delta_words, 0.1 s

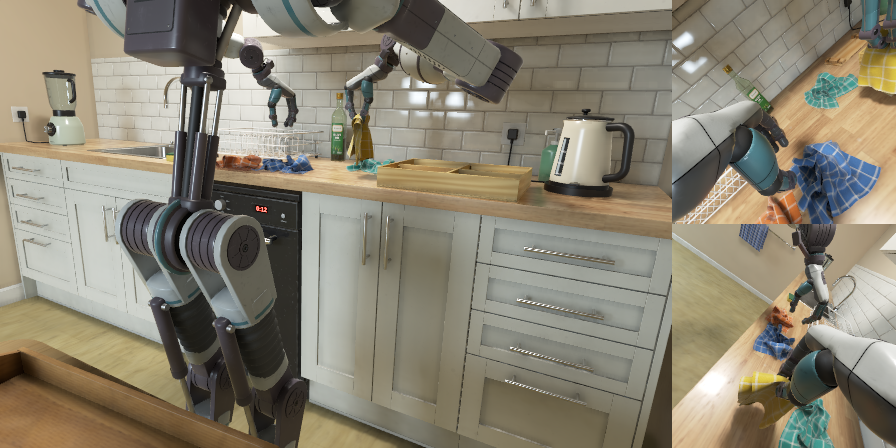R 74 19 1477, 0 100 0, -88 0 48, 0, tips 20 45 154, 29 65 155, 6 65 155. L -193 44 1614, 0 100 1, -68 0 -73, 45, tips 22 -25 153, 30 -91 154, 6 -91 155. Base. Camera 1128, 1 25 97, 100 -3 0

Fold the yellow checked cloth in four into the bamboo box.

R right 0t505533487i500482492m501488494 L right 0 open 1t500500500i500500500m500500500 B500500500
